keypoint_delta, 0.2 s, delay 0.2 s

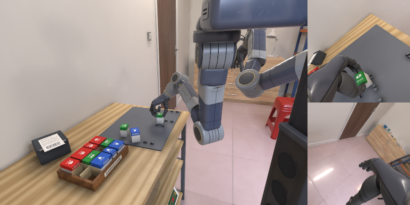R 464 201 972, 0 100 0, 2 0 100, 96, tips 15 -12 123, 21 106 124, 4 106 125, -13 107 122, -28 104 102. L 14 422 874, 0 100 0, 96 0 -29, 29, tips 15 -25 124, 23 -70 125, 7 -69 125, -10 -40 64, -21 -39 57. Base. Camera 1259, -2 37 93, 100 5 0

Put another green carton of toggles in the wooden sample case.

R500500500500500500500500500 L499488499485500506514500498t500491498i499505499m500506498r500500495l501500497 B500500500
